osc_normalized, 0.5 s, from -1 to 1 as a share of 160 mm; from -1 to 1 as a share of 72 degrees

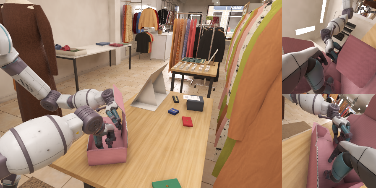R 739 -81 24, 9 -2 -100, 34 94 1, 19, tips 22 31 153, 22 86 155, 8 54 93. L 785 24 70, 50 -60 -63, 5 74 -67, 33, tips 24 -21 138, 24 -95 139, 8 -54 93. Base. Camera 885 -743 581, 0 92 -38, 100 1 4

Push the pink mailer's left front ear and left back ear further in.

[-0.003, 0.000, -0.002, 0.000, 0.000, 0.000, 0.67, -0.004, -0.007, 0.004, 0.000, 0.007, -0.006, 0.000, 0.000, 0.000, -0.244, 0.279, 0.013, 0.000, 0.000, 0.000, 0.44, 0.000, 0.000, 0.000, 0.000, 0.000, 0.000, 0.000, 0.000, 0.000, 0.000, 0.000, 0.000]
